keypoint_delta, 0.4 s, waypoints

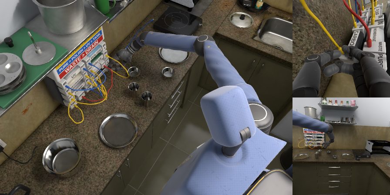R -242 1372 1159, -73 55 -40, -58 -81 -5, 0, tips 0 -11 169, 15 10 177, -15 -25 119. Base. Camera 1502, 0 83 55, 100 0 0

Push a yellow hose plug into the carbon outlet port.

R496500502500499502500499502t500486501i500511498m500499500 B500500500
